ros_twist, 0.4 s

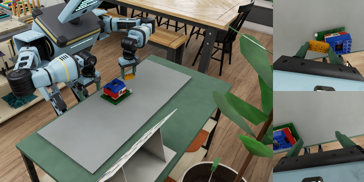R 403 -182 150, -1 -1 -100, -3 -100 1, 110. L 448 95 144, 0 0 -100, -45 -89 0, 62. Base. Camera 1175 -880 938, -45 66 -60, 81 59 4

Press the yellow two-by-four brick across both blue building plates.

right_twist: {linear: {x: 0.000, y: 0.000, z: 0.000}, angular: {x: 0.00, y: 0.00, z: 0.00}}
right_gripper: {position: 0.110}
left_twist: {linear: {x: -0.048, y: -0.083, z: 0.009}, angular: {x: 0.01, y: 0.00, z: -1.23}}
left_gripper: {position: 0.052}
cmd_vel: {linear: {x: 0.000, y: 0.000}, angular: {z: 0.000}}
